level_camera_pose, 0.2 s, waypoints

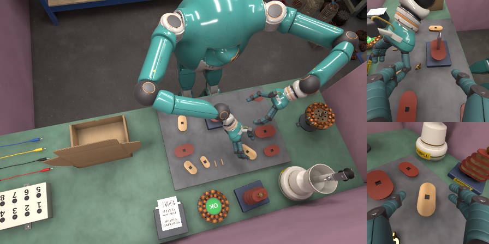R 368 987 246, 65 61 -45, -45 -16 -88, 87, tips 0 -54 146, 12 50 147, -12 50 147. L 381 913 392, -69 70 -19, -17 10 98, 95, tips 0 58 146, 12 -55 147, -12 -55 147. Base. Camera 1062, 8 94 34, 100 -8 0
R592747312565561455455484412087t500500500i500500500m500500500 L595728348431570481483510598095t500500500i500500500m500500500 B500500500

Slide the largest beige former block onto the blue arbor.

R593749311565561455454484413078t500509499i500494500m500494500 L604736343432572485490511599094i500499500m500499500
